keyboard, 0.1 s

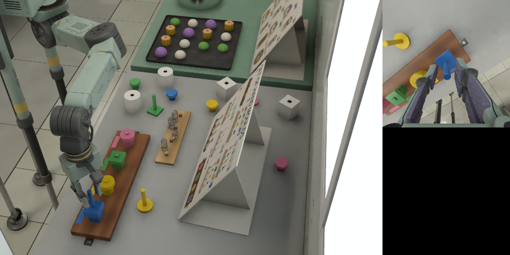R -280 956 765, 1 100 -2, -77 0 -64, 32. Base. Camera 1081, -2 69 72, 100 2 0

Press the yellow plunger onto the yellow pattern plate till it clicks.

> d2 r15 w1
